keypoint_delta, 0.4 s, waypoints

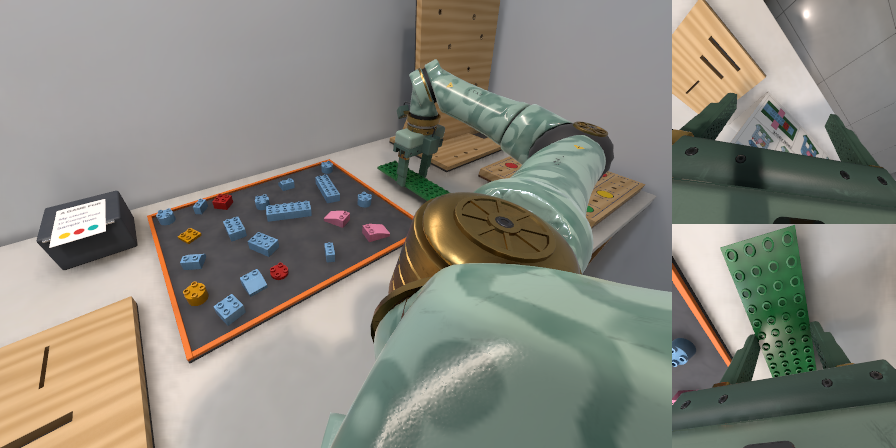R 190 352 614, 1 100 0, 84 -1 54, 63. L -346 152 -95, 0 100 1, -29 0 -96, 110. Base. Head -73 39. Camera 388, 0 64 77, 100 0 0

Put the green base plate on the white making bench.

R499519500509500505492500494 L500500500 B500500500
